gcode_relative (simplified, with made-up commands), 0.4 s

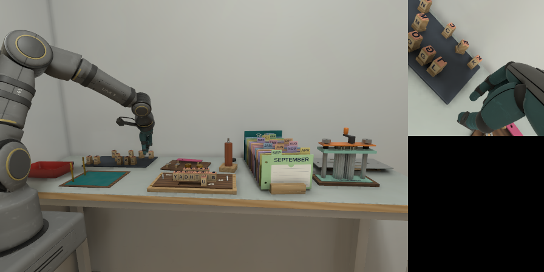R 508 -140 78, -1 7 -100, 100 10 0, 11, tips 13 23 105, 13 57 105, 6 36 62. Base. Camera -308 -474 292, 98 12 -18, 12 -99 -2

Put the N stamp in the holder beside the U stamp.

G91 G1 X51.0 Y76.4 Z0.4 A-1.7 B0.0 C2.2 S11.1
